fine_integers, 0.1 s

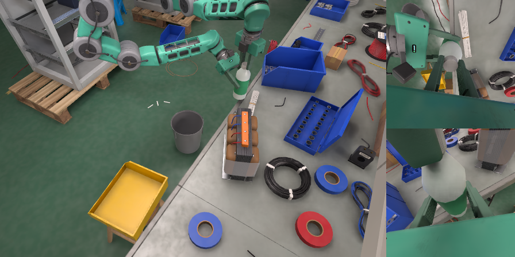R 540 -52 912, 81 -41 -42, -45 -89 0, 58. L 529 -46 997, 0 0 -100, 91 -42 0, 28. Camera 693 -907 1643, -27 57 -78, 91 42 0
53978,-5200,91241,23929,-5672,15255,5803,52923,-4626,99747,26443,16933,47,2820

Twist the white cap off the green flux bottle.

53999,-5205,91225,23946,-5675,15231,4499,52920,-4641,99739,25442,18406,49,1640
